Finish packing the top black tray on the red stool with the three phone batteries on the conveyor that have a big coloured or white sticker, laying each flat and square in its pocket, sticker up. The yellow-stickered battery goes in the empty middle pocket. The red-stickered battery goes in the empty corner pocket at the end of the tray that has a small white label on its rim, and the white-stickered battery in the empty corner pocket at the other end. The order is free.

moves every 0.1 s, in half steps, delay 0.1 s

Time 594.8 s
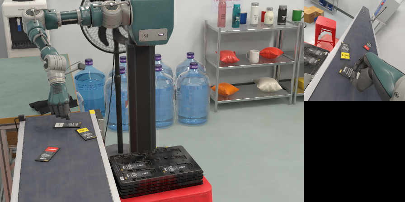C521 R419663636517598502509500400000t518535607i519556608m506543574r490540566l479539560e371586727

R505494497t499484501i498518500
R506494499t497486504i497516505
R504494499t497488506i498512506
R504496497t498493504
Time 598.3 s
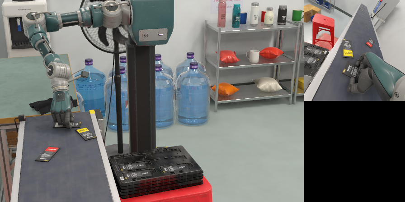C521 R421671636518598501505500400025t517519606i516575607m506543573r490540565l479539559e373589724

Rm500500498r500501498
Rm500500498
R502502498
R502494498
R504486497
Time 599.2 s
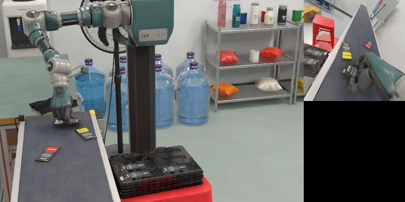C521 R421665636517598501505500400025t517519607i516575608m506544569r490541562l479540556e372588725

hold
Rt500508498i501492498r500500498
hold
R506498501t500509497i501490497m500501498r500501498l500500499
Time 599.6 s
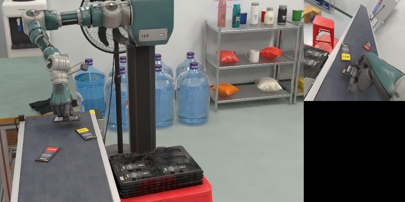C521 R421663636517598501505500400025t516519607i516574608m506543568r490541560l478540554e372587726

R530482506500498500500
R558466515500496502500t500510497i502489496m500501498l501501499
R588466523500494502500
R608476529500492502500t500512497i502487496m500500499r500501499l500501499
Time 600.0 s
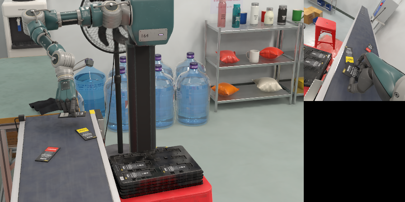C521 R428659638517599501506500400025t517519607i516575608m506545566r490542558l479541553e372587725

R616490529500490502500
R617498531500490502500t500513496i502486495m500500498r500501498l500500498
R617504531500490502500
R617508531500488502500
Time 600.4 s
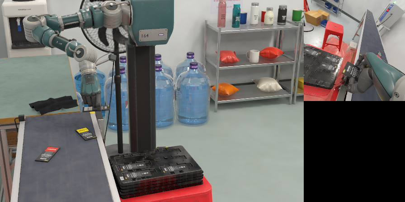C521 R454656645515599502514500401026t516519607i516574608m506545564r490543557l478542551e376594715

R616516529500488502500e541540439
R614524530500490502500t500511496i502488495r499500499
R612536528500490502500t500507497i501492497m500501499
R608550529500490502500t500506498i501493498
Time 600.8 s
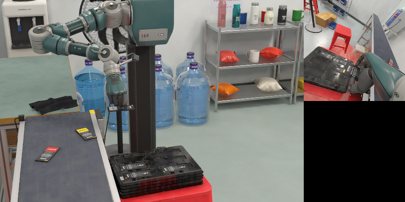C521 R475659651514599503520500402026t517519607i516574608m506545563r490543556l478541551e384601705

R601562524498490502500
R597568523498490502500t500508498i502491497
R590578521500490502500t500509497i501490496e569560468
R586584519500490502500t500510497i501489496e569560476
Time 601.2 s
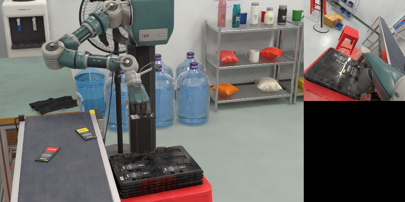C521 R497674657512599504528501404026t516519607i517574608m506546562r490543556l478541551e402618693

R581590518t501512496i502487495e569562486
R577592519t500513496i502486495e569564496
R566596515e562560504
R551600512e551556512
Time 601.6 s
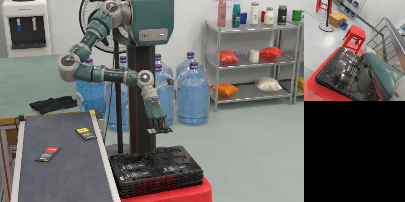C521 R512692661511599504530501405026t517519607i516574608m506546562r490543556l478541551e417631690

R530590506e534544516
R515572503e518530517
R504542499e506514511
R502520500
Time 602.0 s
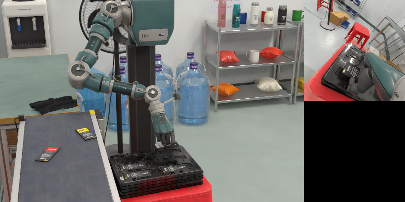C521 R516706662511599504530501405026t517519607i516574608m506546562r490543556l478541551e422637692

hold
hold
hold
R494508499
R488516502500500498500
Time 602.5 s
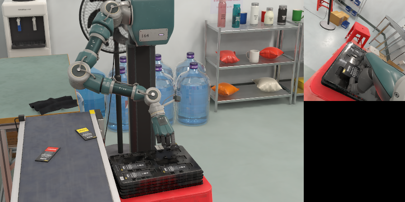C521 R516707662512599504530500405026t517519607i516574608m506546562r490543556l478541551e423638693

R488522502500498498500
R494522501
R498522498
R500524500
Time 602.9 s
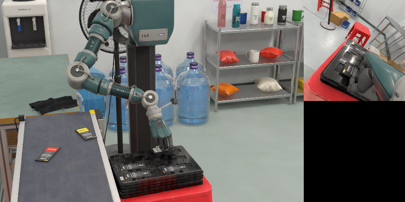C521 R514710663512599504531500405026t517519607i516574608m506546562r490543556l478541551e421638695

R502524500
R502522500
R502520500
R500518500
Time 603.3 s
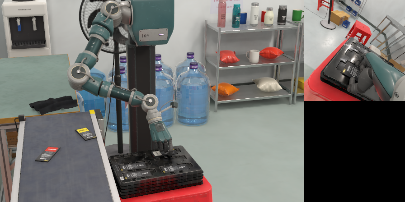C521 R514714663513599504531500405026t517519607i516574608m506546562r490543556l478541551e422640696

R502512498
R500512500500500500500
R500512500
hold
Rt500510497i502489496
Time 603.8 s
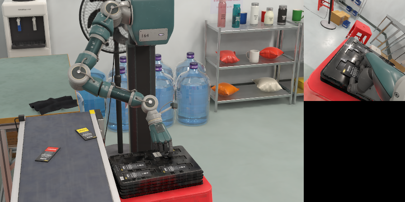C521 R514715663513599504531500405026t517519607i516575608m506546562r490543556l478541551e422640696

R500508500t500503499i501496499
R500504500500500500500t500499500i500501500
R500502500
R500500500t499498501i499503500
R500496500t499497502i499503500
R502488500t499493506i499507505m500499502r500499501l500499501
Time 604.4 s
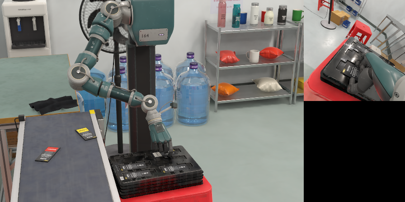C521 R514715663513599505531500405028t516518607i516576608m506546562r490543556l478541551e421640696

R502466498i499506506m500498506r500499502l501498503e487482488
R497442496m500498507r500498506l501498505e480472484
R486418493i500500501m500499507r500499504e468460482
R475404489500502500500m500500506r501497504e458454486
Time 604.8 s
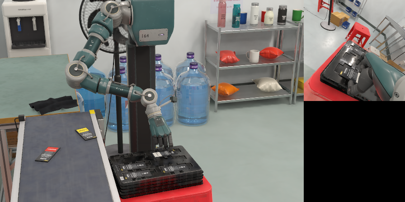C521 R513706662513599504531500405037t516511613i515583614m506543569r490541560l479539555e420637694

R462404485500512500500r500498503l500500502e455454491
R454416483502524500500r500499503
R447426480502534500500m500500501l500500502
R446428476500538500500r500501502
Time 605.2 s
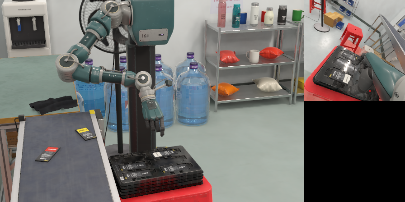C521 R505687659514599503520500402037t516511613i515582614m506544574r490539564l478539557e411629692

R446430476500540500500l501500502
R446432476500542500500
R444434475500542500500r500500501e479470498
R443436473500542500500e479468496
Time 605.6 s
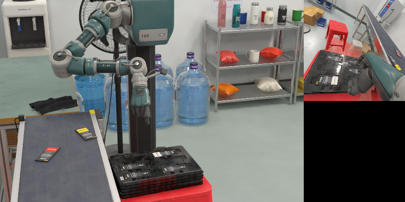C521 R493672655515599498492499400037t516511613i515582614m506543574r490540566l479539559e406624693

R440440467500542500500e479468498
R438446464500540500500
R436454456500540500500
R433462450500542500500
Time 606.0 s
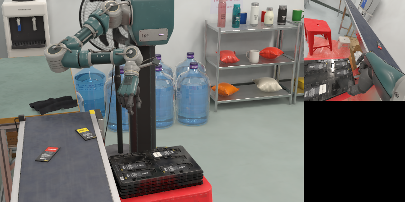C521 R479658647515599493460499408037t516511613i515582614m506543574r490540566l479539559e401617693

R434470446500542500500
R433476442500542500500
R432486438500542500500
R432492438500540500500e492484500
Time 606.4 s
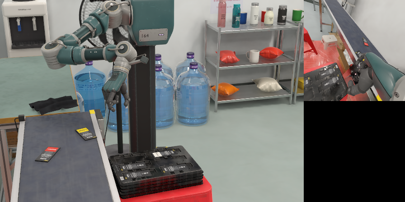C521 R466653637513599490438500422037t516511613i515582614m506543574r490540566l479539559e399615693

R434496436500540500500e495484497
R434496434498540500500
R431500432498534500500
R432506434498524500500
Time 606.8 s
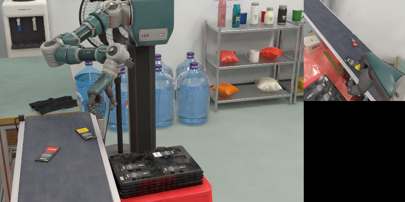C521 R452652624510599486419500442037t516511613i515582614m506543574r490540566l479539559e399612692

R439512441500512500500
R454516454
R474512473
R492508489
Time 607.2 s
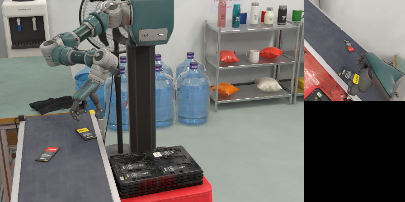C521 R440654614509599486414501448037t516511613i515582614m506543574r490540566l479539559e399612692

hold
hold
hold
R502534500
R504564499e496512509
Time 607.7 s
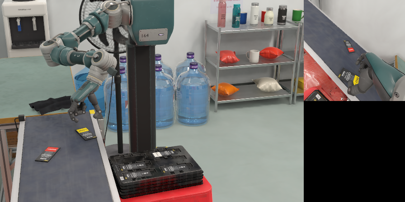C521 R440654613509598485414500448037t516511613i515582614m506543574r490540566l479539559e399612692

R504574501
R504558499
R502544500
R502534500
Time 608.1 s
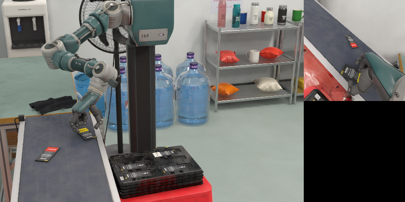C521 R440666614509599485414500448037t516511613i515582614m506543574r490540566l479539559e399615693

R502518498
hold
Rt499500500
hold
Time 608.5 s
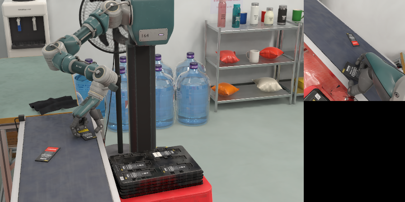C521 R440669614510598485415501448036t515512612i515582614m506543574r490540566l479539559e400616693

R500512498t500503496i500497496
Rt501505495i501495494
R500512498
R504508499t501505498i501496498
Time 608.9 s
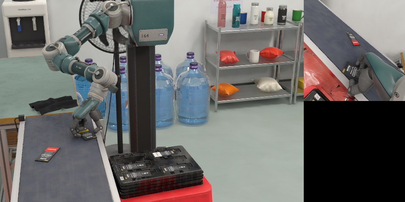C521 R440670614510598486414501448030t516515608i516578609m506543574r490540566l479539559e400617693

R504508499t501505499i501496499
R502508498t501505500i501495500
R502510498t500502500i500499500
Rt500503499i500496499m500500499r500501499l500500499
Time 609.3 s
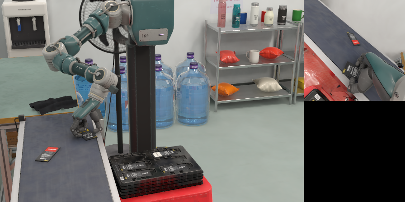C521 R440671614509598485414500448026t516519606i516575607m506543574r490540566l479539559e400617693

Rm500500498r500501498l500500498
Rt500504500m500500497r500500497
Rr500500497l500501498
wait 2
R502502498
R502494498
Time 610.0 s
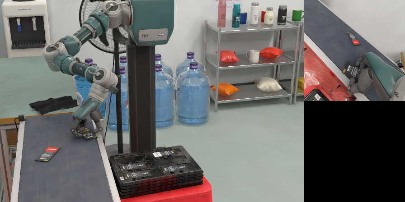C521 R440671614509598485414500448025t516519606i516575607m506543571r490541562l478540557e400617693

R502486498
R502478500i501495499m500500499
R502470500t500505499m500500498r500501499l501500499
R502468498
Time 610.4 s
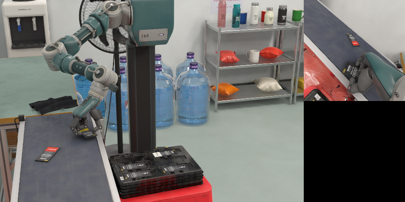C521 R440668614509598485414500448025t516519607i516575607m506543571r490541562l478540557e400616693

R502478498t500507498i500494498m500500498r500501498l500500498
Ri501493498
Rt500508498i501492498m500501498r500500498
hold
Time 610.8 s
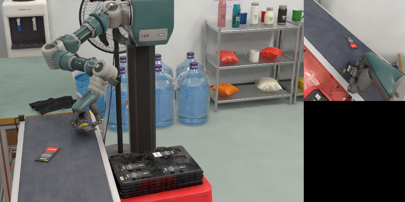C521 R440663614509598485414500448025t516519607i516574608m506544568r490542560l478540555e399615693

R504500501t500510497i501491497m500500498l500501499
R522484510500494502500
R543466520500486502500t501511497i502489497m500500498r500501498l500501499
R561464528500474502500e493484497
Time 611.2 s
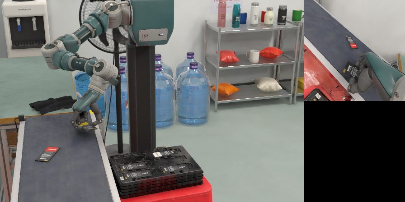C521 R441662614509599486415500447025t516519607i516575608m506544566r490541559l478541554e399615693

R568476533503466504500t501512497i502488496l501500499
R573490536503462504500
R577498537503460504500t501514496i502487495m500501499r499501499l500500498
R577504537501460504500
